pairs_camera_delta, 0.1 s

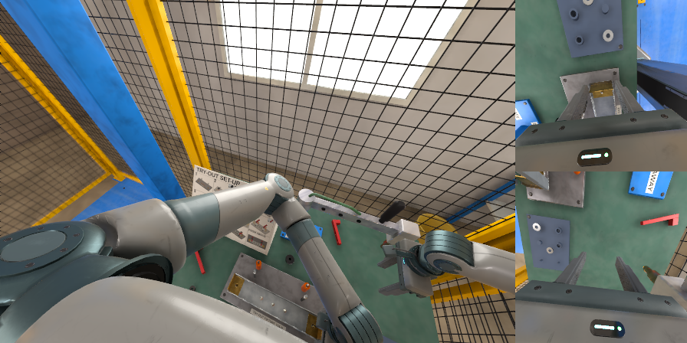R 416 352 567, 0 68 73, 40 -67 62, 72. L 199 492 537, 0 68 74, -40 67 -62, 64. Base. Camera 1668, 0 -68 -73

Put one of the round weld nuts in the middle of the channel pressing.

R: position x=+0 y=+0 z=+0 | L: position x=+0 y=-13 z=-14 | base forward=+0 left=+0 turn_left=+0.0
